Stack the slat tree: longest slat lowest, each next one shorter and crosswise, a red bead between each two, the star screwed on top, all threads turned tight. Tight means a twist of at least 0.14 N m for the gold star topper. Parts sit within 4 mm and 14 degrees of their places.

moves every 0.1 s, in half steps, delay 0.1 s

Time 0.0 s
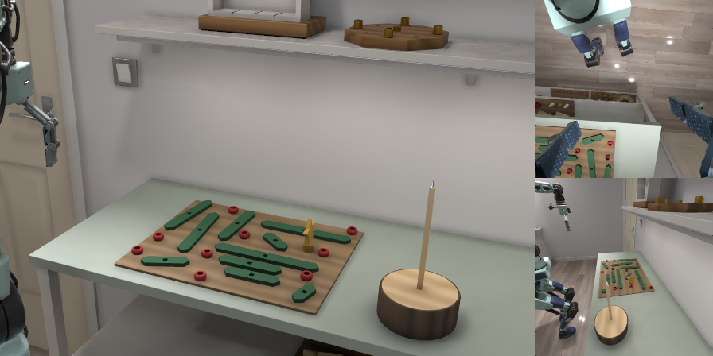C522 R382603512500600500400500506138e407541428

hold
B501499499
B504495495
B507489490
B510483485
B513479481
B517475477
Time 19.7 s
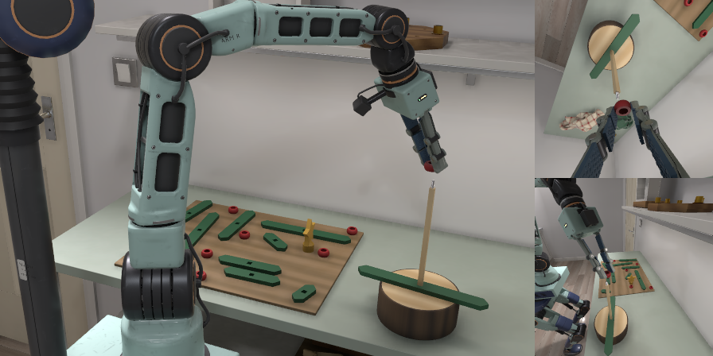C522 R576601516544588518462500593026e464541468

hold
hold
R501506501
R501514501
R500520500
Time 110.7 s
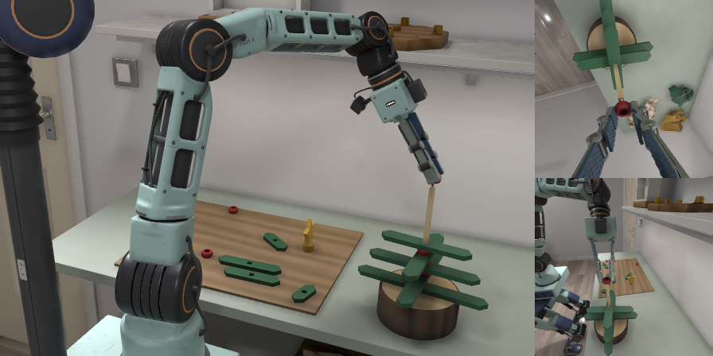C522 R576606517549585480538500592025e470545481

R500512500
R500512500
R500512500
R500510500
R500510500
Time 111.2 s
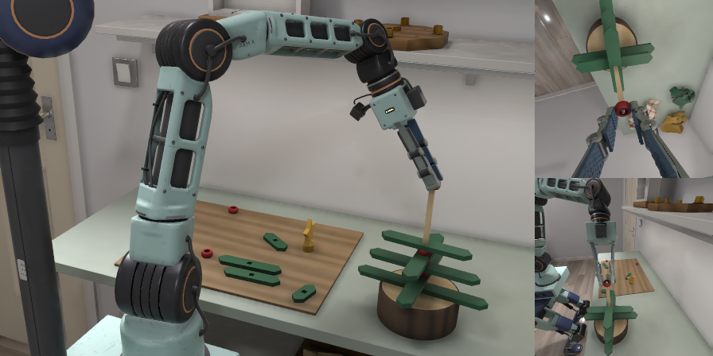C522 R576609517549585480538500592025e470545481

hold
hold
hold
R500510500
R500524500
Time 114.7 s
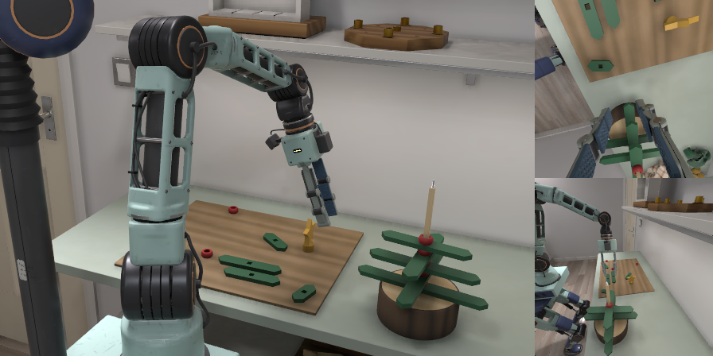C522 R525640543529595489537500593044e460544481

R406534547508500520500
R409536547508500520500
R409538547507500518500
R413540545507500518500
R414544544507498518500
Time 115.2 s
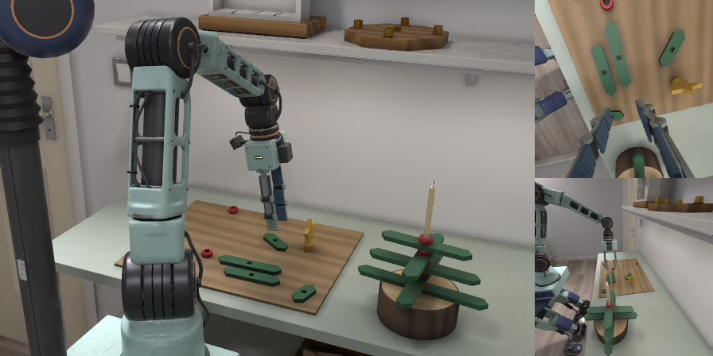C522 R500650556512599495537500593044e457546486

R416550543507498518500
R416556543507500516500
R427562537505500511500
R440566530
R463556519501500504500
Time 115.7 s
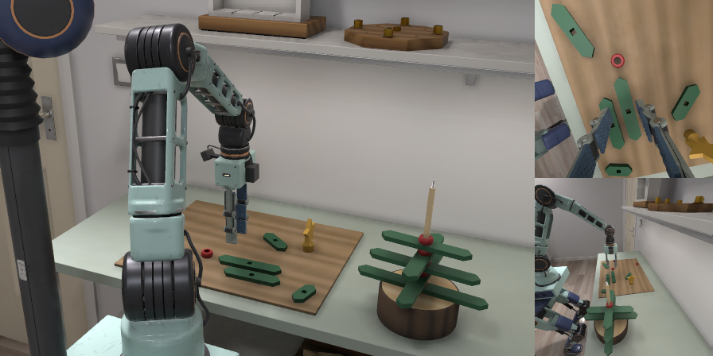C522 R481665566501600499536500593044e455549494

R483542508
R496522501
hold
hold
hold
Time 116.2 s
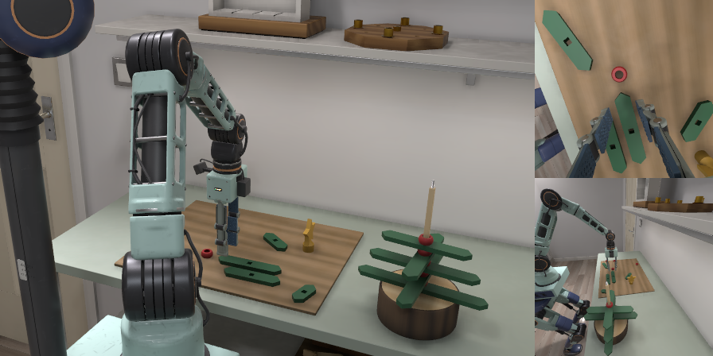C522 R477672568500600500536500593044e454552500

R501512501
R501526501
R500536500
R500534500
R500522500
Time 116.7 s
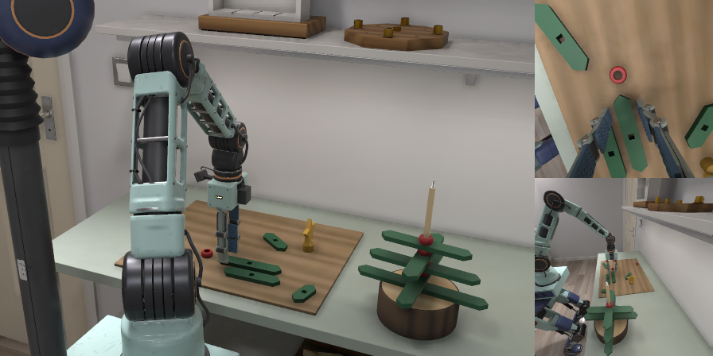C522 R477679568500600500536500593044e454554503

R500510500
hold
hold
R500500500500500500476
hold
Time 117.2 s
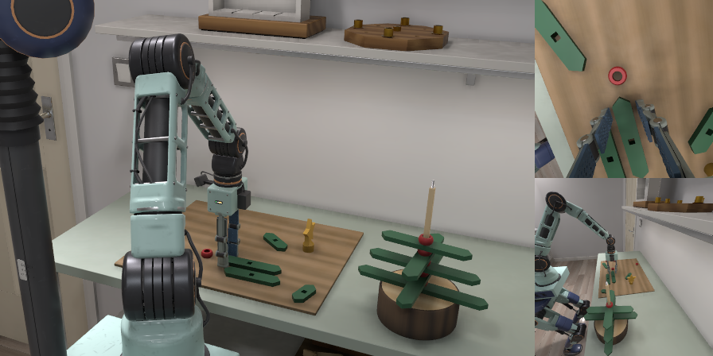C522 R477680568500600500536500593043e454555504

hold
hold
hold
hold
hold
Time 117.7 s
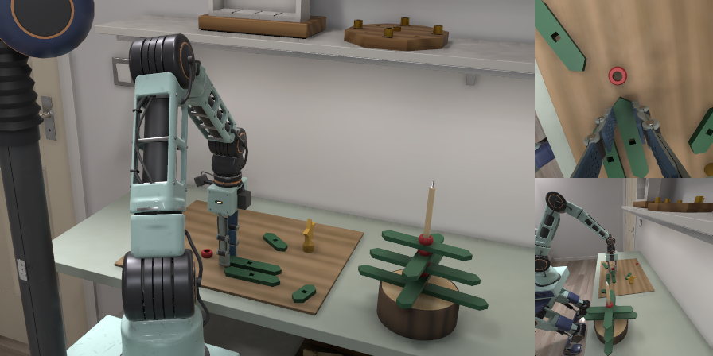C522 R477680568500600500536500593029e454555504

hold
R501486499
R503468497
R510444493500498500500
R517422489500496500500
R530410479500490500500
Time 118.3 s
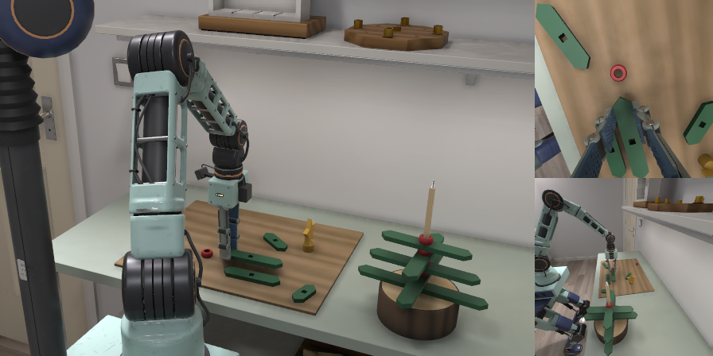C522 R478673567500600500536500593029e454552500

R543410472500482500500
R551416467500474500500
R554424464497470500500
R560428461497466500500
R561434460499464499500
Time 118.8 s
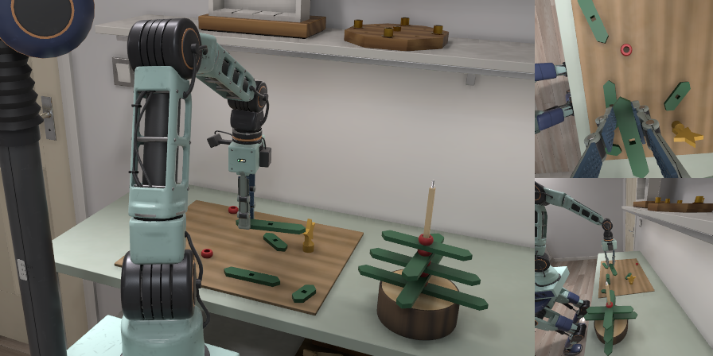C522 R491648558500600500514500599029e460544482

R564436457499464499500
R566440456499464499500
R567442457499464499500
R569444456499464499500
R570446454500464500500
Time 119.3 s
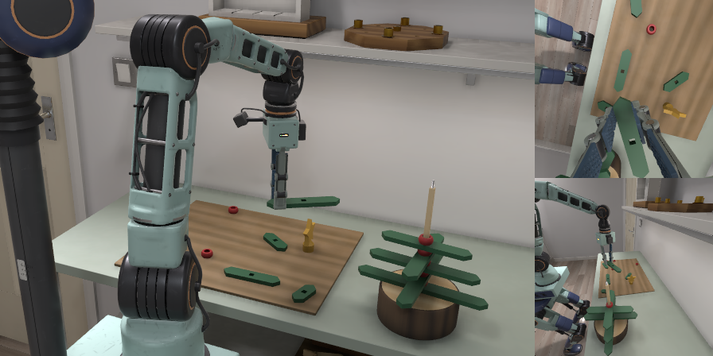C522 R509631546500600501480499598029e463542473

R571450453499464501500
R573450452499464499500
R573452454499464499500
R573452452499464499500
R576456452499464499500
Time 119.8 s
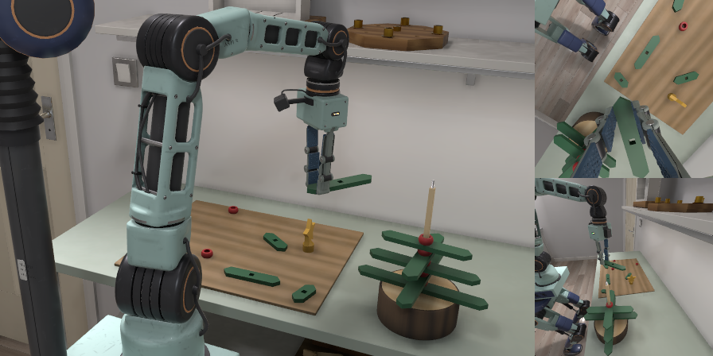C522 R528617533500600500448500585029e467542471

R576458452499464499500
R576460452500464500500
R577462450500464500500
R580464447499468499500
R583468445500472497500
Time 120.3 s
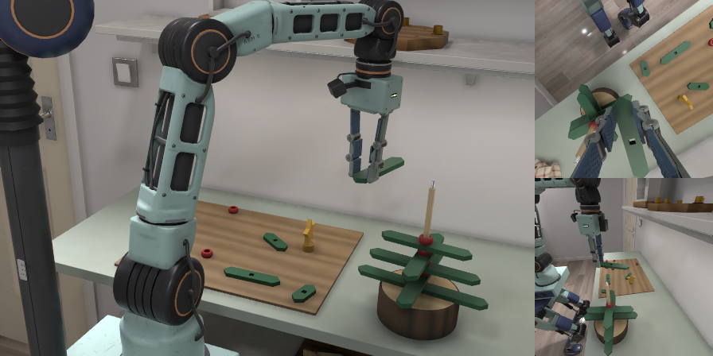C522 R547606520499600500425499566029e473544475

R581474446501478499500e546518525
R574486450499486499500
R564500460499492499500
R541514474
R519520488
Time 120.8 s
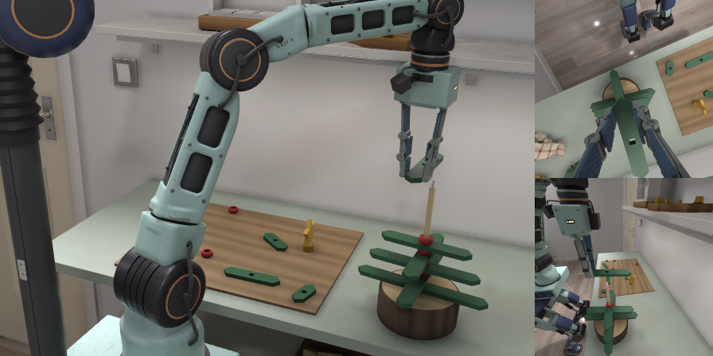C522 R569601506499600500414499551029e487549481

R504512496
R500504500
hold
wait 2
R500500500
R500504500
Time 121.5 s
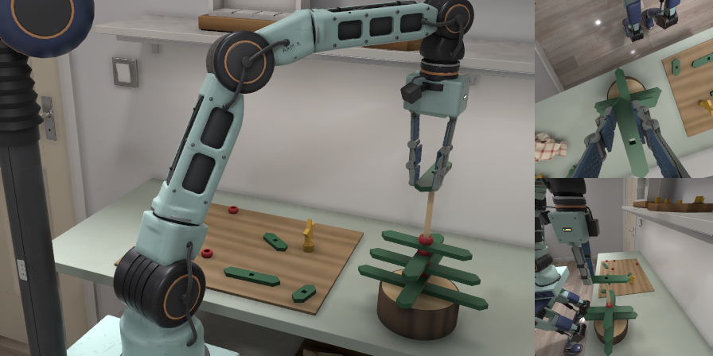C522 R570604505500600500414500551029e487549481

R500508500
R500510500
R500510500
R500510500
R500512500
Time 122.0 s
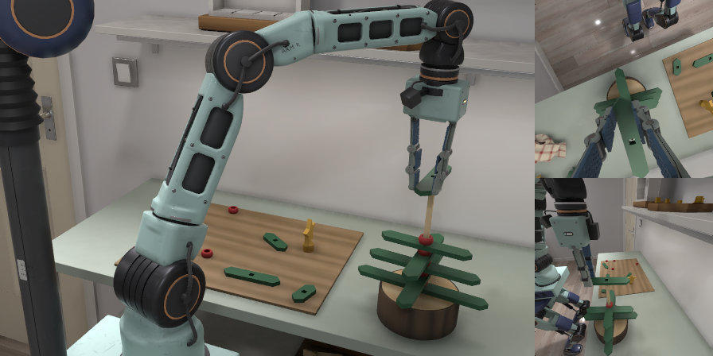C522 R570606505500600500414500551029e486549481

R500512500
R500512500
R499510499
R500510500
R500510500
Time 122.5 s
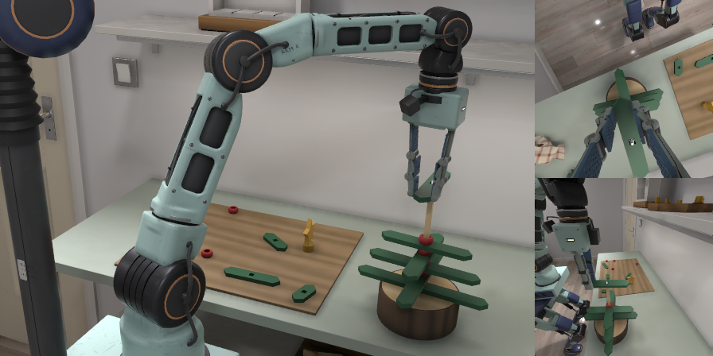C522 R570609505500600500414500551029e486549480

hold
hold
hold
R500514500
R500532500
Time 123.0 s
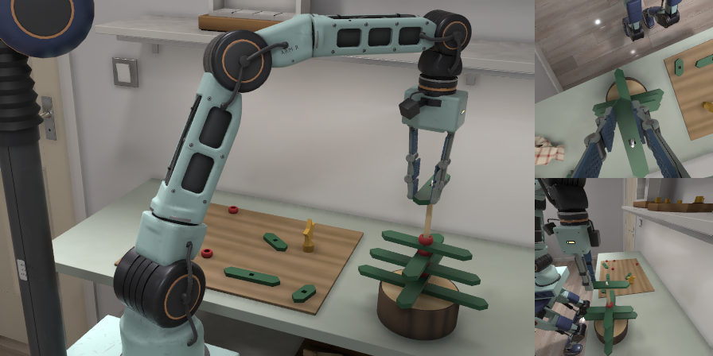C522 R570611505500600500414500551029e486548480

R500556500
R500576500
R500584500
R500578500
R500554500
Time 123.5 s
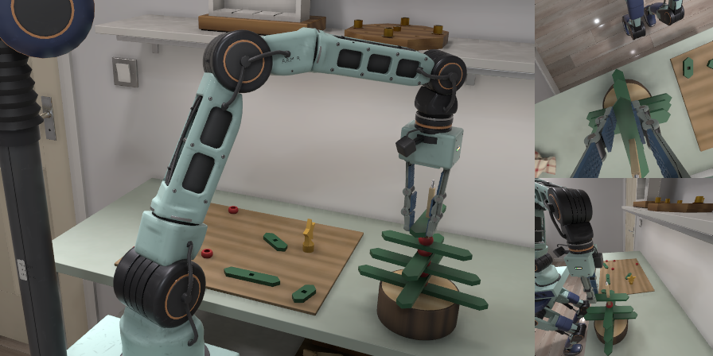C522 R570631505499600500414500551029e486549482

R500530500
R499514501
hold
hold
hold
R500500500500500500515
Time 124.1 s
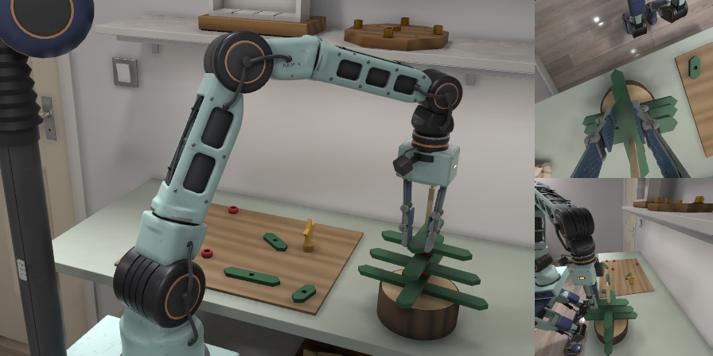C522 R570635505500600500414500551029e486549482

hold
hold
hold
hold
hold
R499494501
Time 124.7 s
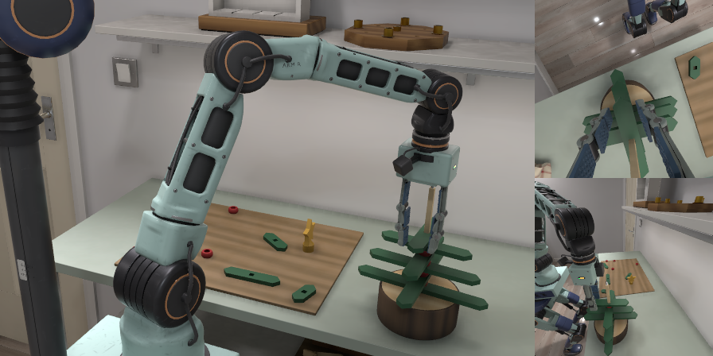C522 R570635505500600500414500551044e486549482

R493482501
R479472512
R459470532
R441480551500502500500
R430494565501504499500
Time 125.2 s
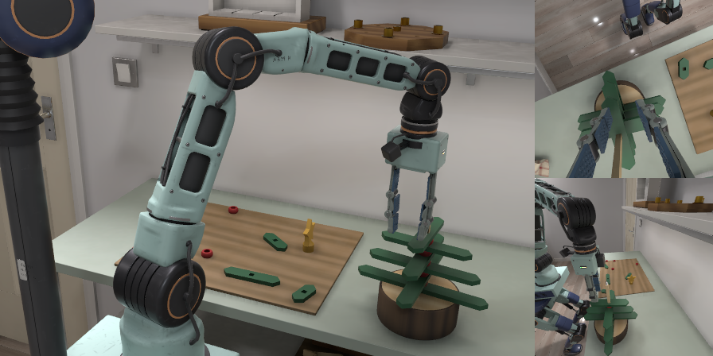C522 R563629509500600500414500551044e482547480

R424504571504506499500
R423512572507510496500
R423516570510514496500
R420520570511516495500
R421524565511518492500
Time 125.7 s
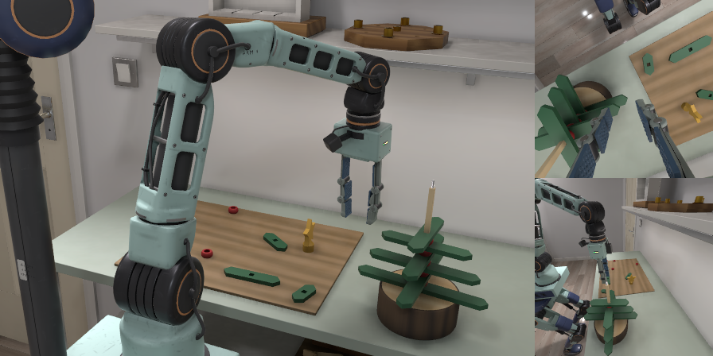C522 R541632531506600507420500560044e469543474

R420526564511518492500
R420526561511518492500
R418528560511518492500
R416530557511518492500
R414532555513520490500
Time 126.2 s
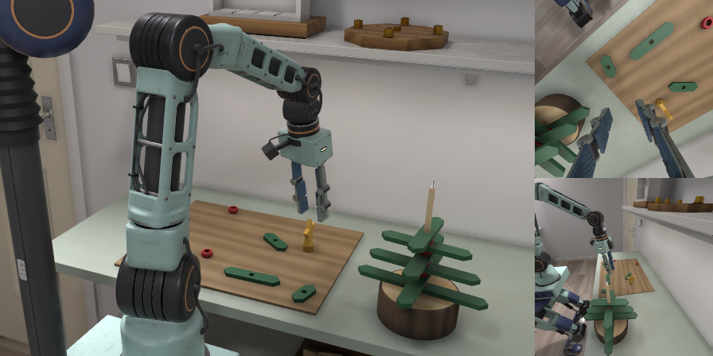C522 R521639546516598514431501572044e463541469

R414532552510520490500
R413534551510518490500
R413536548509518489500
R412538547509520489500
R412538544509520489500
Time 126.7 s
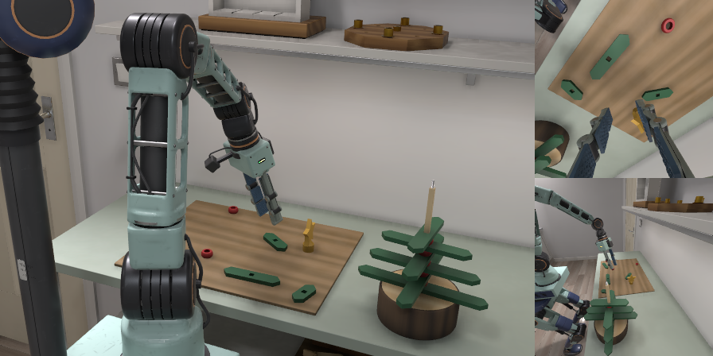C522 R495650562531593519446501584044e457542474

R412540538509518489500e458512549
R410542537509516489500e448518553
R410546534507516490500
R418552527504514493500
R426556522503508494500
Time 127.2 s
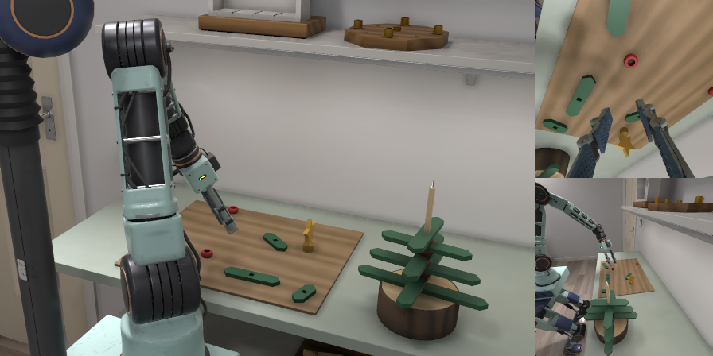C522 R473661571542589519459500591044e447546486

R445552515503504497500
R469542508
R489526503
hold
hold
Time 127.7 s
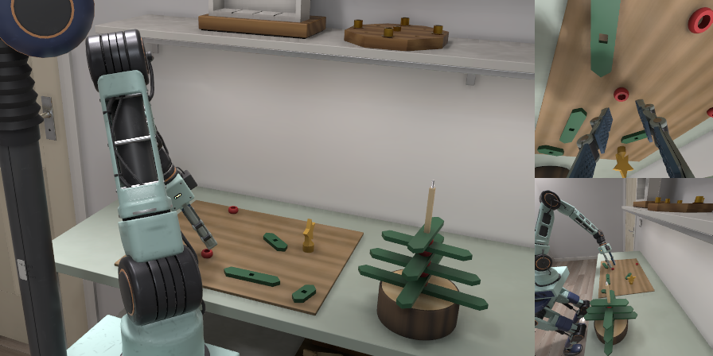C522 R463672574545587518462500592044e437552496

hold
R501514501
R501526501
R501532501
R501532501
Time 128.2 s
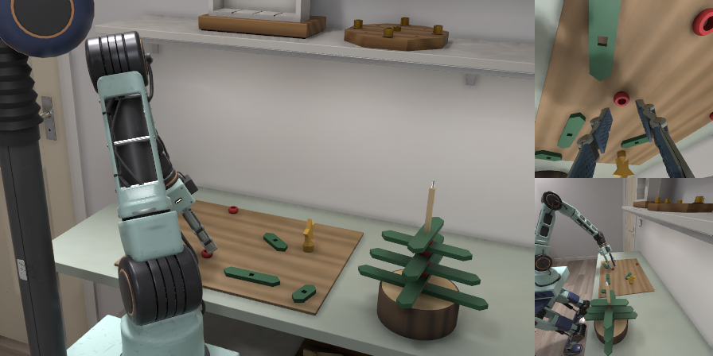C522 R463676575545588519462500592044e436554498

R500524500
R500512500
hold
hold
R500500500500500500474
hold
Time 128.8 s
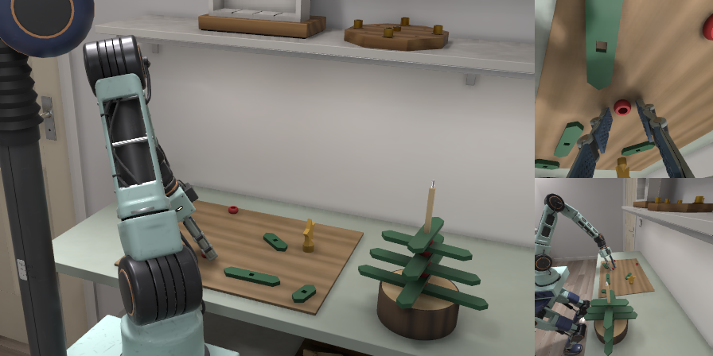C522 R463679575545588519462500592044e435555500

hold
hold
hold
hold
hold
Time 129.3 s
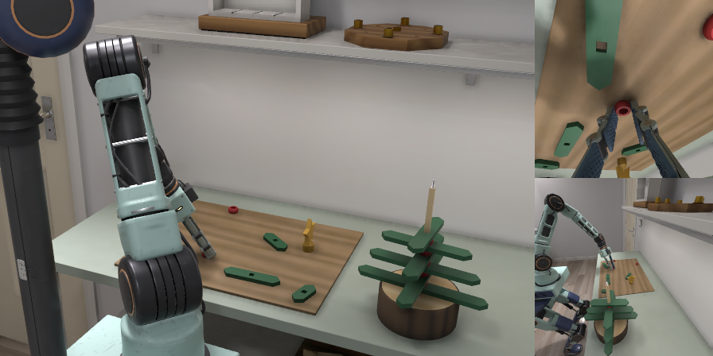C522 R463679575545588519462500592025e435555500

R500500500500500500490
hold
hold
hold
hold
R501486499
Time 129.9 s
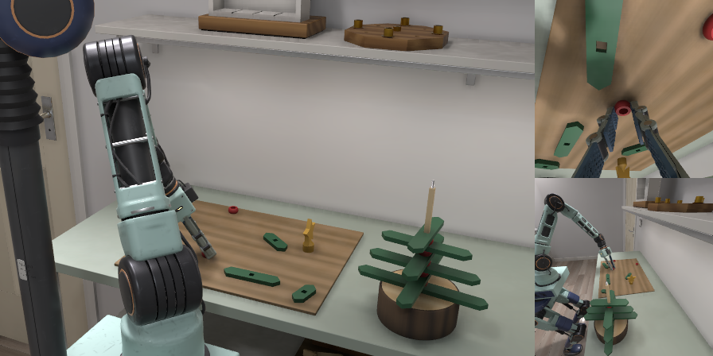C522 R463679575545588519462500592025e435555500

R504466499
R514440495500502500500
R528422489500504500500
R546414484500508500500
R560414478499512499500
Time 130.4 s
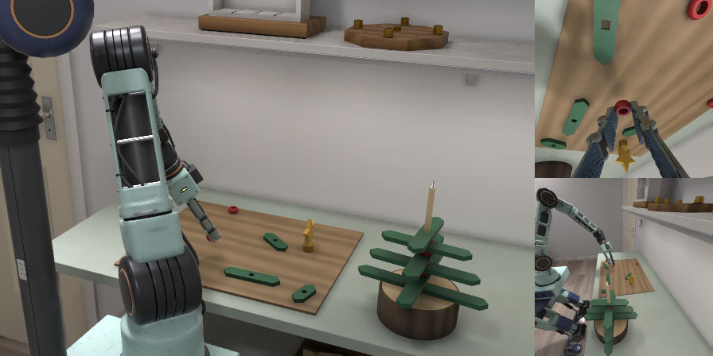C522 R469662572545588518464499593025e442548490

R570420474499516499500
R575428471499518499500
R578432469500520500500
R581436469500520500500
R584440466499522499500
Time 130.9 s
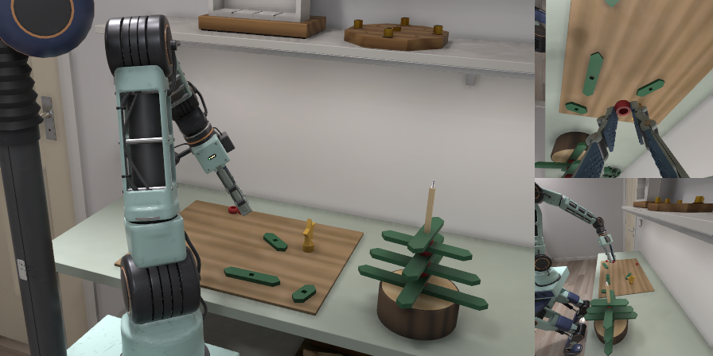C522 R487644565547588511478499598025e450544480

R584444463499522499500
R584444463500520497500
R585446462500520497500
R587448460499520499500
R585450459499522499500
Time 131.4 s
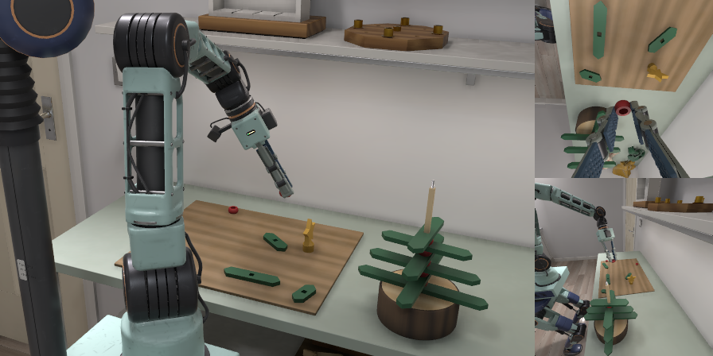C522 R513627553548588500500500600025e457541472

R587450457499522499500
R587452457499520499500
R588454456501520499500
R590454455501520499500
R588454453499520499500
